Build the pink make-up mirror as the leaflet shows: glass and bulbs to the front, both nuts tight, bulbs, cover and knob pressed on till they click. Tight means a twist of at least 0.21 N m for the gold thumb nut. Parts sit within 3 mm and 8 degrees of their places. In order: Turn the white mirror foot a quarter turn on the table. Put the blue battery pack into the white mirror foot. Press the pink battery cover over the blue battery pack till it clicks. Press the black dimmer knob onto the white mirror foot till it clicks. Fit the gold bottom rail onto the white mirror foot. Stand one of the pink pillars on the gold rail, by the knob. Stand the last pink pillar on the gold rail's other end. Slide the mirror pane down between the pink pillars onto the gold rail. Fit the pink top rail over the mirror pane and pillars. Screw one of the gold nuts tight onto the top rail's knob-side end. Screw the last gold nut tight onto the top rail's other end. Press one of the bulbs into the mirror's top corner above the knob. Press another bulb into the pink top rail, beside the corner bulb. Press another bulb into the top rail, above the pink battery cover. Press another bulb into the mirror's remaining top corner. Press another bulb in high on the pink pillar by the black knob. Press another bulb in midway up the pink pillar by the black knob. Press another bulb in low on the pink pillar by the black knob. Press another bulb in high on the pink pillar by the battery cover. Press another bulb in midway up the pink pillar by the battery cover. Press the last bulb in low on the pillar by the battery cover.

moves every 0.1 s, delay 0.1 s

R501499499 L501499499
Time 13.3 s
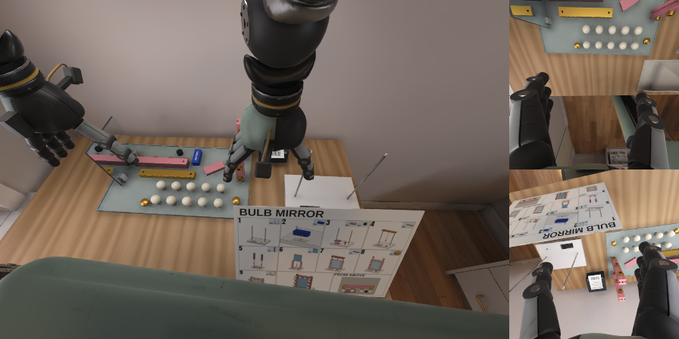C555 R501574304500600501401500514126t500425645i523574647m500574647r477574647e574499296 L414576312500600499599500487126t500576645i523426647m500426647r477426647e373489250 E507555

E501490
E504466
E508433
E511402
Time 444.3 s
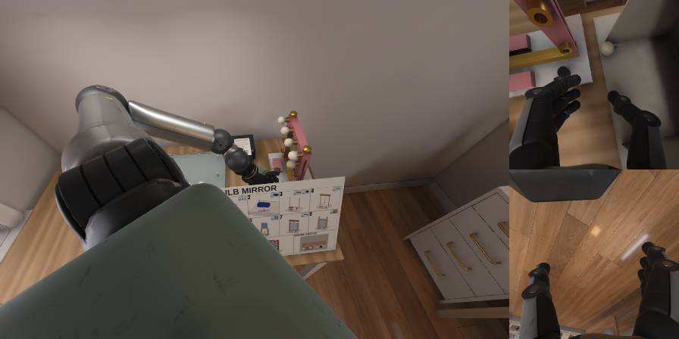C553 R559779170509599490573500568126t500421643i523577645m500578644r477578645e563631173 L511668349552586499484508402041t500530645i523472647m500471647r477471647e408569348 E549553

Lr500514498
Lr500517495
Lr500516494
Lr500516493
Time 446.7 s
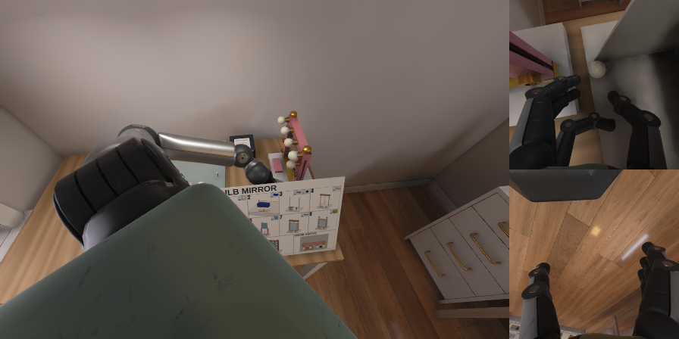C553 R559779170509599490573500568126t500421643i523577645m500578644r477578645e563631173 L527679341551586496484505401041t500530645i523472647m500471647r477523611e418593344 E549553

L508504497r500500498
L507503497r500500498
L505501498r500500498
Lr500500498
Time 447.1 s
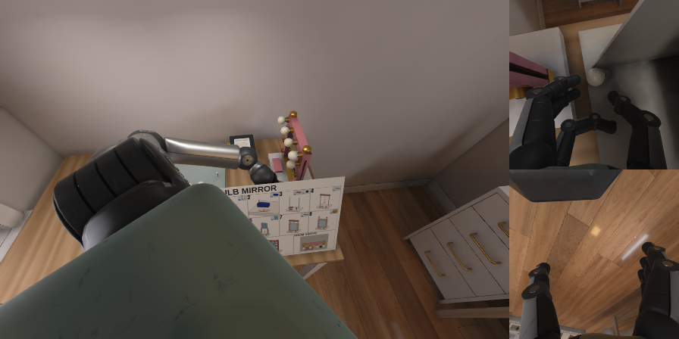C553 R559779170509599490573500568126t500421643i523577645m500578644r477578645e563631173 L531681341551586496484506401041t500530645i523472647m500471647r477523608e421597343 E549553

Lr500500498
Lr500500498
L500499499r500500498
L503501499r500500498
L506503499r500500498
L506504498499501500500r500500498
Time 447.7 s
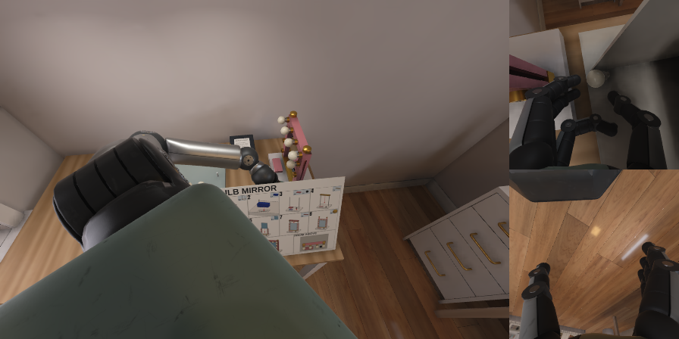C553 R559779170509599490573500568126t500421643i523577645m500578644r477578645e563631173 L532681341551586496484506401041t500530645i523472647m500471647r477523605e422598343 E549553

L505504498r500500498
L505504498r500500498
L505503498r500499498
L503503498r500499498
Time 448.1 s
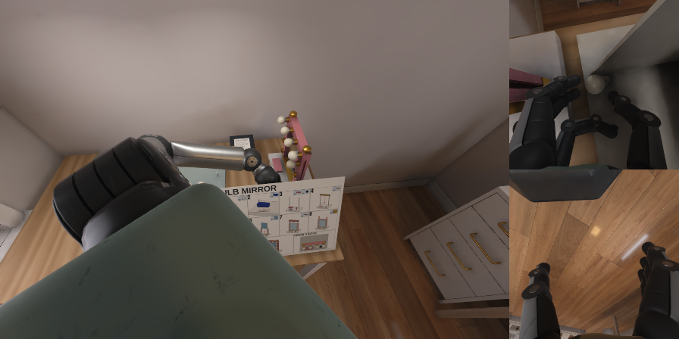C553 R559779170509599490573500568126t500421643i523577645m500578644r477578645e563631173 L535684340551586495483504402041t500530645i523472647m500471647r477523602e425601342 E549553

L502503498r500499498
L502503498r500500498
L502503498r500500497
L501502499
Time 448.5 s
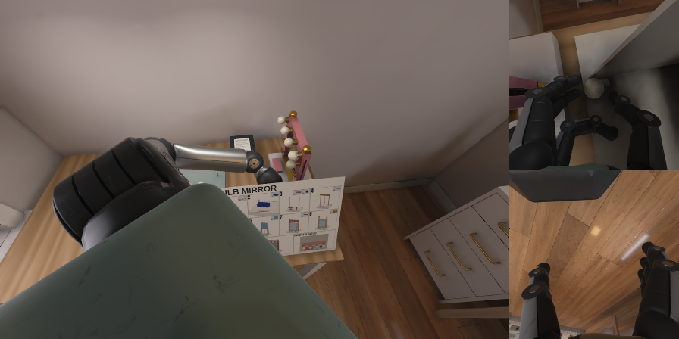C553 R559779170509599490573500568126t500421643i523577645m500578644r477578645e563631173 L536685340551586495483505402041t500530645i523472647m500471647r477522600e426602342 E549553

hold
L500499499
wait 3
L500500499
hold
hold
